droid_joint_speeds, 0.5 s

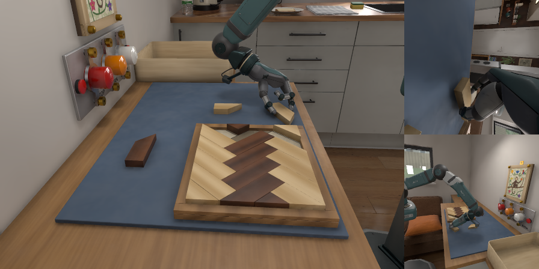R joints 44 58 83 97 120, 350 -248 30, -1 73 -68, -100 0 1, 23, tips 15 19 124, 15 71 125, 7 43 74. Torso joints 578. Base. Camera 773 446 382, -24 -85 -48, -96 28 -2

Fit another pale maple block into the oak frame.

[-0.03, -0.18, 0.22, -0.25, 0.33, 0.93, 0.001, 0.008, -0.002, 0.002, -0.009, -0.001, 0.000, 0.000, -0.006, 0.000, 0.000, 0.000, 0.000]
